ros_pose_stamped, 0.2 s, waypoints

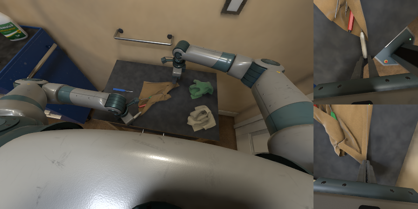R 603 -38 805, 1 0 -100, 100 -2 1, 2. L 287 209 775, 0 0 -100, -63 -77 0, 15. Base. Camera 115 10 1470, 41 6 -91, 15 -99 0
right_pose: {position: {x: 0.6029, y: -0.0378, z: 0.8054}, orientation: {x: 0.715, y: 0.699, z: 0.000, w: 0.003}}
right_gripper: {position: 0.0019}
left_pose: {position: {x: 0.2872, y: 0.2087, z: 0.7752}, orientation: {x: -0.942, y: 0.336, z: 0.001, w: 0.001}}
left_gripper: {position: 0.0147}
base: {forward: 0.0000, left: 0.0000, turn_left: 0.000}

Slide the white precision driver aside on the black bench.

right_pose: {position: {x: 0.6029, y: -0.0378, z: 0.8055}, orientation: {x: 0.715, y: 0.699, z: 0.000, w: 0.003}}
right_gripper: {position: 0.0029}
left_pose: {position: {x: 0.2869, y: 0.2172, z: 0.7754}, orientation: {x: -0.934, y: 0.356, z: 0.002, w: 0.000}}
left_gripper: {position: 0.0104}
base: {forward: 0.0001, left: 0.0000, turn_left: 0.000}
